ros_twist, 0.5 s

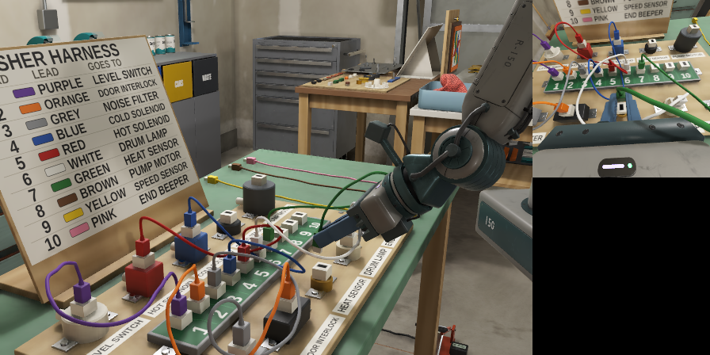R 519 137 95, 67 -42 -61, -53 -85 1, 15. Base. Camera 672 871 417, -9 -95 -30, -100 9 0

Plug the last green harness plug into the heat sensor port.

twist: {linear: {x: -0.006, y: 0.013, z: -0.016}, angular: {x: 0.15, y: 0.23, z: 0.00}}
gripper: {position: 0.000}
cmd_vel: {linear: {x: 0.000, y: 0.000}, angular: {z: 0.000}}
